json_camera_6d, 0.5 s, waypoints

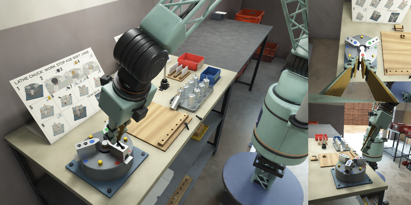R -124 106 709, -29 60 75, 65 -45 61, 12. Base. Camera 701, 1 -81 -58
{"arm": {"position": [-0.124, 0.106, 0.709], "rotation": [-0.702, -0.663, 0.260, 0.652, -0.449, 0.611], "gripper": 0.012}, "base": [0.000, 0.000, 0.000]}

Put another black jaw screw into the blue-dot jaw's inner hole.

{"arm": {"position": [-0.184, 0.100, 0.717], "rotation": [-0.316, -0.946, -0.073, 0.848, -0.317, 0.424], "gripper": 0.000}, "base": [0.000, 0.001, 0.000]}
